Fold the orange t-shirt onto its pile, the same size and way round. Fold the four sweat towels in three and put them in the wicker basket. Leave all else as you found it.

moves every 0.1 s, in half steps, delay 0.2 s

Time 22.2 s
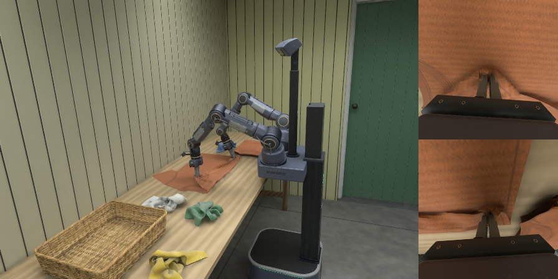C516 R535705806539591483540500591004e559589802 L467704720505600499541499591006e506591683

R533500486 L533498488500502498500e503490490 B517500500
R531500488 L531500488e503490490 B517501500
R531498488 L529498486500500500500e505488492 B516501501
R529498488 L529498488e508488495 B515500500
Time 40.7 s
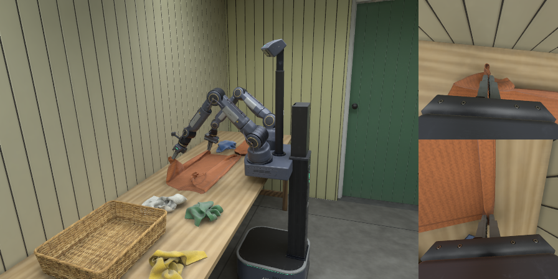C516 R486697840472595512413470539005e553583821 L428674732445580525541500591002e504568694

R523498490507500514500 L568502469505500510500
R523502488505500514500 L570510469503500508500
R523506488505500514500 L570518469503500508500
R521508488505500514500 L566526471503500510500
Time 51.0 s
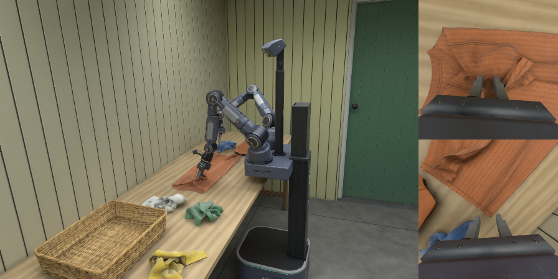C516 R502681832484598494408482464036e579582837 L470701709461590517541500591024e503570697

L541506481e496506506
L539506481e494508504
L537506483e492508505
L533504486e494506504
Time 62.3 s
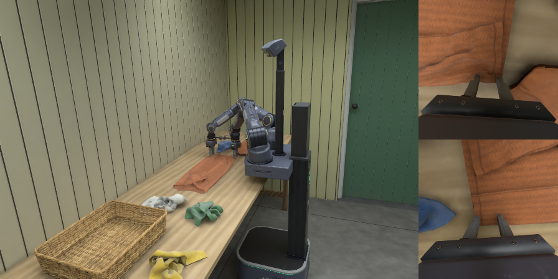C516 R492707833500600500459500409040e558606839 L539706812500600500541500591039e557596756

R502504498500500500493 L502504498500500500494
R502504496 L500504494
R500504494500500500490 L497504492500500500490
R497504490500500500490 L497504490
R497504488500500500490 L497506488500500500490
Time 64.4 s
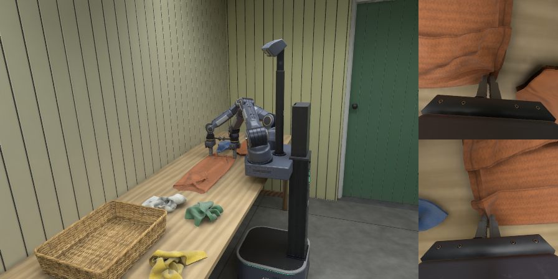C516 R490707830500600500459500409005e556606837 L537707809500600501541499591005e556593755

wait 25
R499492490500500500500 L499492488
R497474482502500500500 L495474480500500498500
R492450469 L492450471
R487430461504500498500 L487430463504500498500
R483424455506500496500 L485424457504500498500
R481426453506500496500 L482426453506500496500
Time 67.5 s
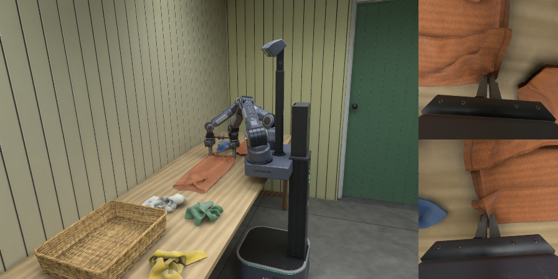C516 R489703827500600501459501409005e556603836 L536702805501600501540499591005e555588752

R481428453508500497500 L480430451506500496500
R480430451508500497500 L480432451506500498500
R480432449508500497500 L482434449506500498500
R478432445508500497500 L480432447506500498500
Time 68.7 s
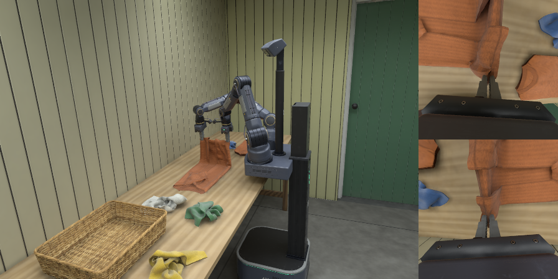C516 R475661795507599515460517410005e543585812 L522661774507599515540483590005e545552711

R495484480 L495486480
L500494494
hold
hold
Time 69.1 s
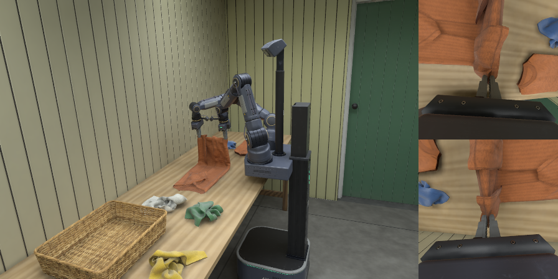C516 R471654787509598519461521411005e539584804 L519654765509598518539480590005e543548700

hold
hold
R502500500
L504500502
hold
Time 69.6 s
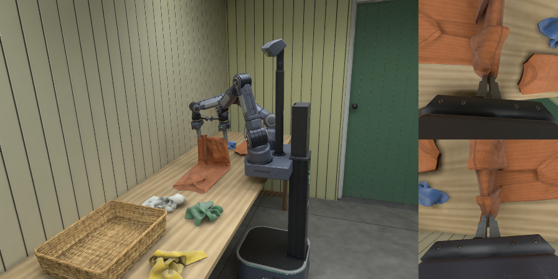C516 R471654787509598519460521411005e539584804 L519654766509598518539480590005e543548700

hold
hold
R502498500
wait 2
L502498498
B500503500
B500512500
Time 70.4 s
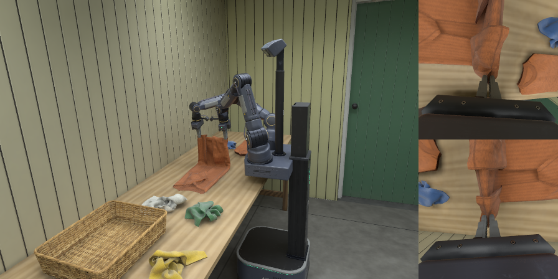C516 R472654787509598519460521411005e539584804 L519654766509598518539480590005e543549701

B500526500
B500540499
B500551499
B500559499
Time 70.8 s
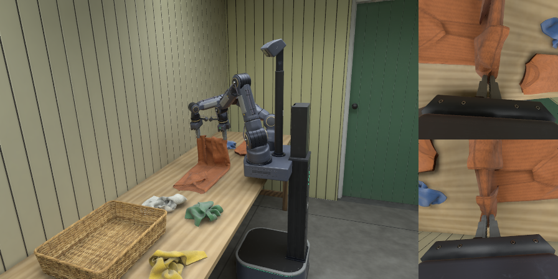C516 R469654781508598518460520410005e537584800 L516654760508598518539480590005e542548696

B500562499
B500563499
B500559499
B500551500
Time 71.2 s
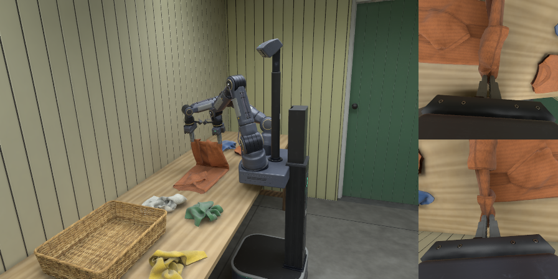C516 R459654759509598519460521411005e528584778 L506654737509598518540480590005e532548675

B500541500
B500527500
B500513499
hold
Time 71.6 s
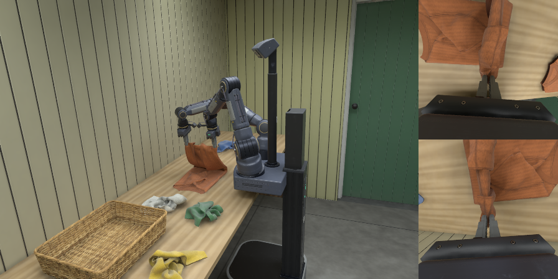C516 R451654740509598519460521411005e519584759 L498654719509598518540480589005e523548655

hold
hold
hold
hold
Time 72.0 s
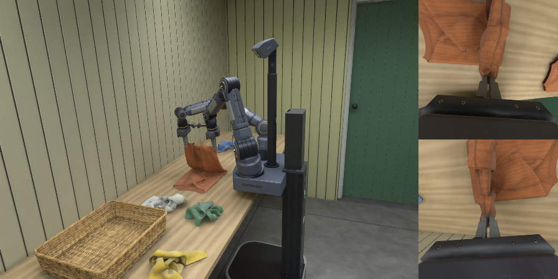C516 R451654740509598519460521411005e518584756 L498654719509598518540480589005e522549653

hold
hold
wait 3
R497508488502500502500 L499508490502500502500
R492520479504500504500 L494520478504500502500
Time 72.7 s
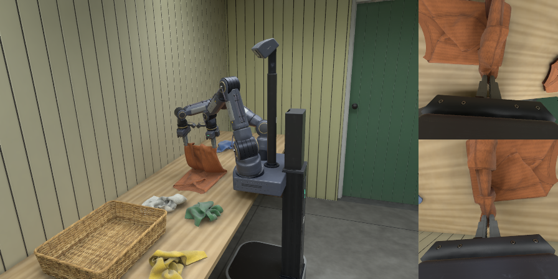C516 R450654740509598519460521411005e518584756 L498654718509598518540480589005e522548652

R487536465508500505500 L487536463508500503500
R483544455511500509500 L485546455510500503500
R482550449511500509500 L484552451512500503500
R482550449511500509500 L484550451512502505500
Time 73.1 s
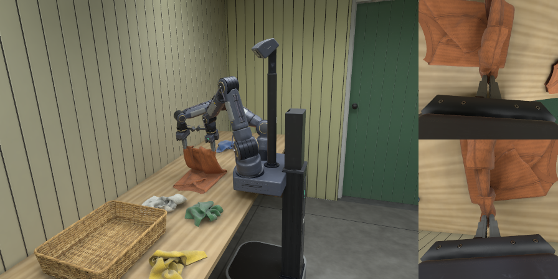C516 R448660735506597523459523412005e515585754 L496659713507597522540477589005e520548651

R480552451511500509500 L482552451512502505500
R481550453511500511500 L482550451510500505500
R481552453511500511500 L482552451510500505500
R482550453511500509500 L484550453510500503500
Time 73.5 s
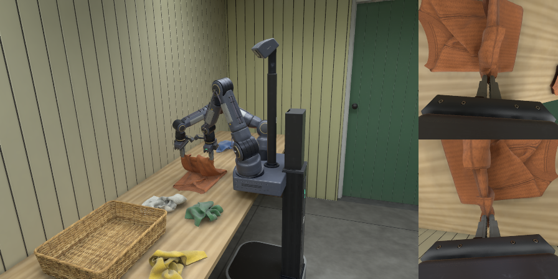C516 R444670725500595530458527414005e510590745 L492670703504595530542471586005e512550647

R482550453511502509500 L484552453512502503500
R482552451511502507500 L482554453512502501500
R482552453511502507500 L482552453512502501500
R482552453511502507500 L482552453512502501500
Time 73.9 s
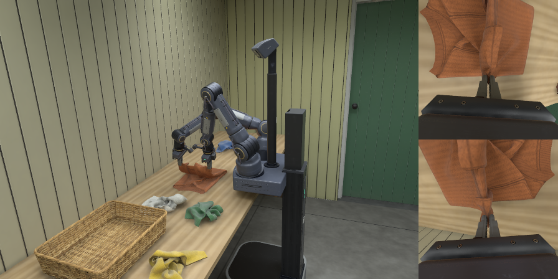C516 R440681715494593537455531416005e504596735 L488681694502593538543465583005e498555640

R483552455511502507500 L482552453512500501500
R485550455511502507500e484562443 L484552453510500501500
R485544461511502507500e490558447 L487546459508502501500
R490538469508502505500 L487538465508502499500
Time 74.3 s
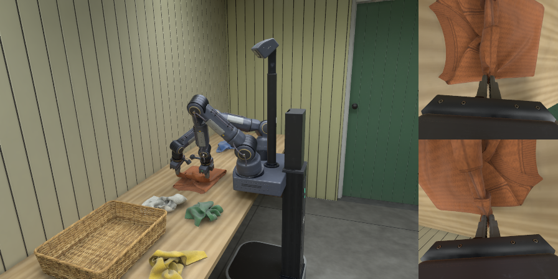C516 R436693705491589544452535419005e500605722 L484693684502589546544458580005e480568625

R492526479506500504500 L490528475506500500500
R497520484504500504500 L495520482504500500500
L499510492
L502502498
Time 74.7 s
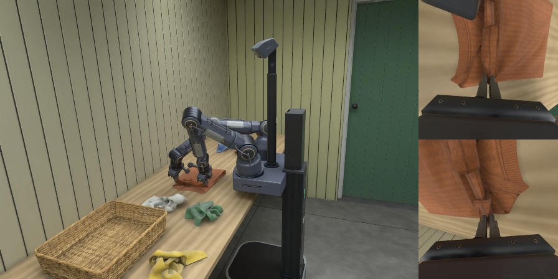C516 R433700699488586550451538422005e498616712 L481700677502586550545454577005e472581611

R500498502
hold
hold
hold
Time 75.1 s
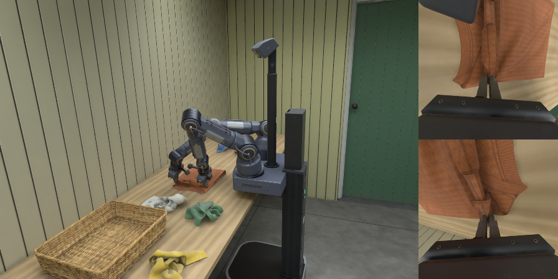C516 R433701698488586550450538422005e498617710 L481701677502586550545454577005e471583609

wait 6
R502494498500500500530 L502496498500500500530
R500490494 L500492494
hold
hold
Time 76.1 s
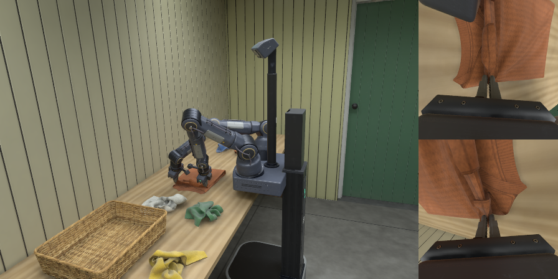C516 R433700698488586550450538422005e498617710 L481700677502586550545454577005e472582608

hold
hold
hold
R502496500 L502498500
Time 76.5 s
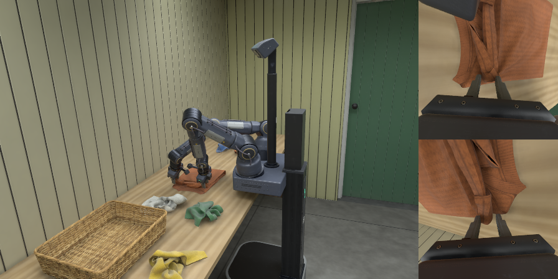C516 R432700697488586550450538422035e498617709 L481700676503586550545454577035e472582608

R502492494498500500500 L500492494
R499486488 L499484488498500502500
R499476484496498500500 L499476484496498502500
R501470484494498500500 L499470484494498500500
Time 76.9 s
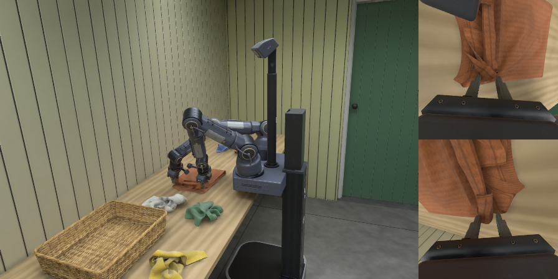C516 R432699696488586549450538422035e498617709 L480699675502586550545454577035e473581607

R501462488492498503500 L501464486492498501500
R503460492492498501503 L503462492492498501503
R504458500488498501500 L506460500488498501500
R509460507486496499506 L509460507484498501507
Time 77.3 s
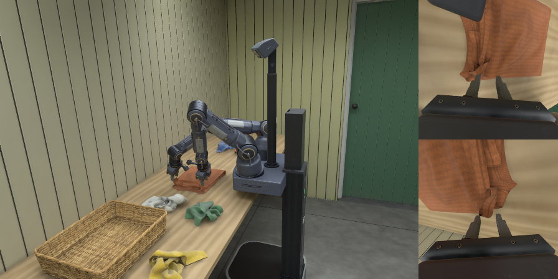C516 R432693693487588546451534420035e499614709 L480693672501589546544458579035e479573608

R514462527484496497500 L516462525482498503500
R519464541484496497505 L523464538484498503510
R522466553484498497500 L528466552484498503500e559456590
R527468560484498497500 L531468560484498503500e560466586
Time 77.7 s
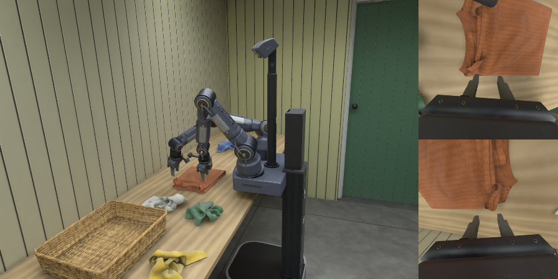C516 R433685696487592536454527415045e500605717 L482685675499593537543467584045e490560620

R527472566484496497504 L533472564482498501503e561474588
R532474576482496497500 L538474573480498501500
R534482578482496497500 L538480577480498501503
R531490572484498495500e535488588 L538488573484498501500
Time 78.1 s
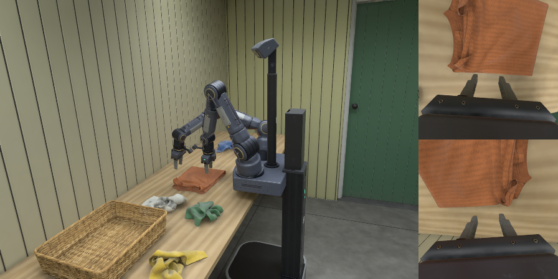C516 R438679709488596525456517412049e504596735 L487679687497597525542478588048e502553638

R529496566484498495504e532498580 L535496568486498501500
R529500566486498495500e534500574 L535500566486500501500
R529502566488498497500 L533502564486500501503
R531504564488500495500 L533504564488500499500
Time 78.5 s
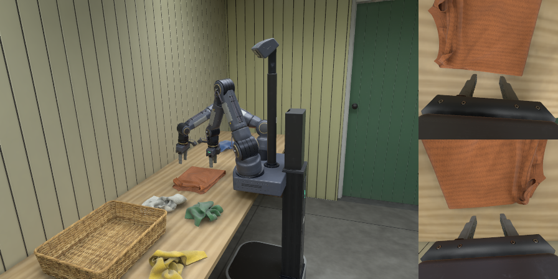C516 R444677724490599512458507409053e512591753 L495677702496599513541490591051e515551656

R531506566488500495503 L533508566488500499500
R531510568488500495500 L533512566488500499500
R529514566488498495500 L533514564488500501503
R527516560488498497500 L531516560490500501500
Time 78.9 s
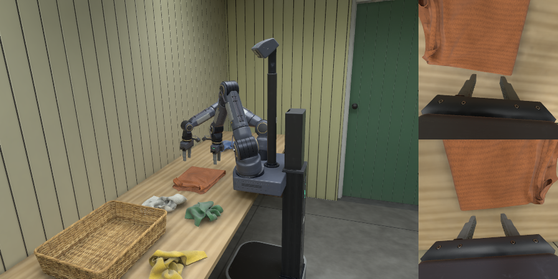C516 R450679738493600503459500409056e519591766 L501679715496600503541499591054e522555670

R524516552490500497500 L528516552490500499500
R521516543492500497500 L521516543492500499500
R519516535494500496503 L517514535494500500500
R514512523496500498500 L512512523496500500500
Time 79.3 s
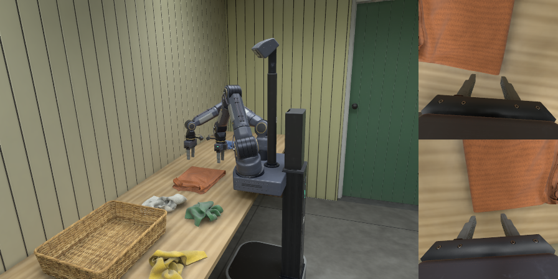C516 R456682750495600495459493409056e526593776 L507682728497600495541506591057e527563682

R509506513 L509508513
R504502506498500500500 L504504504
hold
R500498498500500500500 L502498498
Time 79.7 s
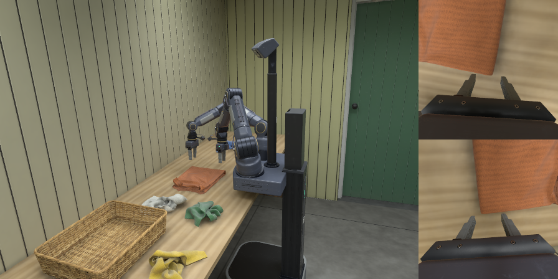C516 R458685755496600492459491409059e529596780 L509685732496600492541509591057e529567688

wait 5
R502498496 L500498498
L500498496
hold
hold
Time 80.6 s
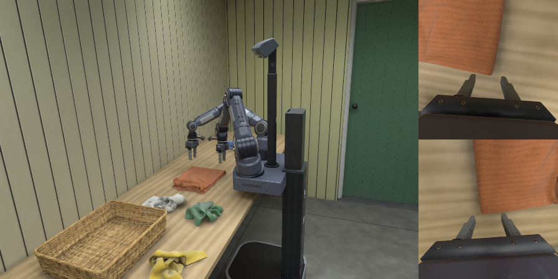C516 R458685755497600492459491409059e530596780 L510685733496600492541509591057e529567688

L500498498
R500500498 L500500498
R502520500 L500520500498500500500
R504546502498500502497 L500546500496500502500
R508564505496500502500e497544518 L500564502494500502500
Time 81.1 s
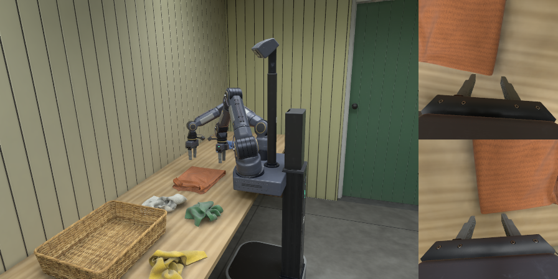C516 R458685755496600492459491409059e530596780 L509685732496600492541509591057e529567688

R508568505494500502500 L500568502496500502500
R506562504 L502564502496500502500
R504554504496500502500 L502554500
R504534502 L502534498498500502500
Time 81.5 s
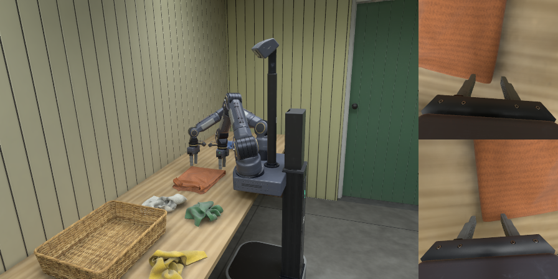C516 R459698757495599488459487409056e529603783 L509698733495599488540513591057e529575695

hold
hold
L500498498
hold
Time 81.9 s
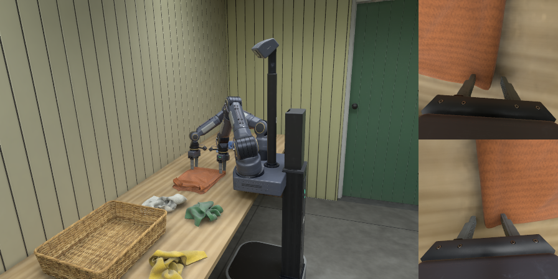C516 R460704757495599487460486410056e528608785 L509704733494599487540514590057e529581700

hold
R502502498 L500500498
R502504496 L500504498
R502506496 L500506498
R500504496 L502504496
R500504498 L502504496
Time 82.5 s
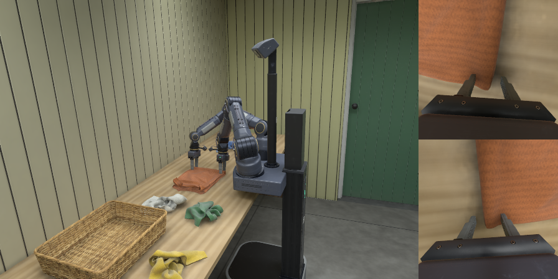C516 R460705757495599487460486410056e528608785 L509705733494599487540514590057e529582700

R500504498 L502504496
R502504498 L500506498
R502504498 L500506498
R502504496
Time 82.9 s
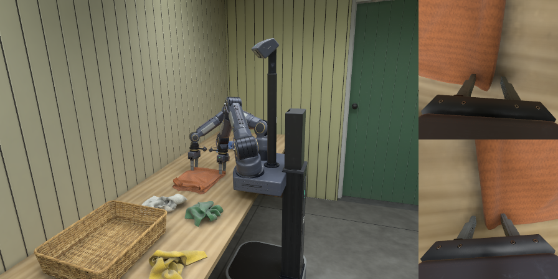C516 R459706757495599487460486410056e528609784 L509706733494599487540514590057e529582700

hold
R500502498 L500502496
R500502498
hold
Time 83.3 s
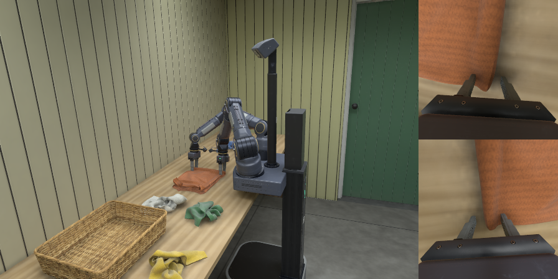C516 R460707757494599487460486410056e528609784 L509707733494599487540514590057e529583701

R500502496502500500493 L500502496500500500492
R500502494 L500502494
R499500490500500500486 L497500490502500500484
R497500490 L497500488
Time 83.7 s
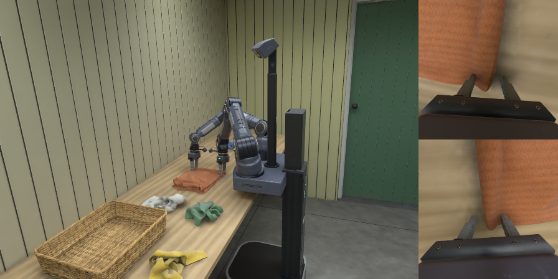C516 R459707757494599487460486410056e527609784 L509707733494599487540515590057e529583701

R497500492500500500492 L497500490502500500491
R497500490 L497500492
R499500492502500500490 L497500492500500500490
R497500490 L497500490500500500490
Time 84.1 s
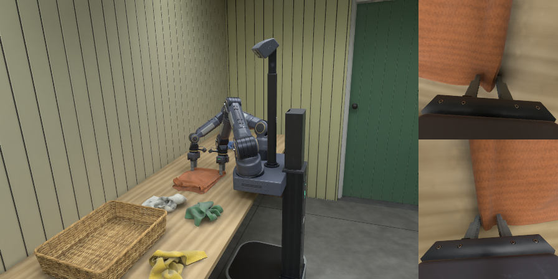C516 R459707755494599487460485410035e527610784 L508707731494599487540514590035e528582700

R497502490502500500494 L497500488500500500492
R497502490 L497502488
R497502488500500500490 L497502488500500500490
R495500484500500500490 L495500482500500500490
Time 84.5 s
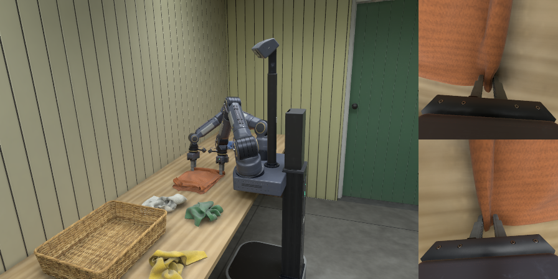C516 R458707754494599487460486410021e526609783 L508707730494599487540515591020e528582700

R495502482500500500493 L495500482502500500494
R495502488500500500494 L497502486502500500494
L499502492500500498495
R500502496 L502502496498500498495
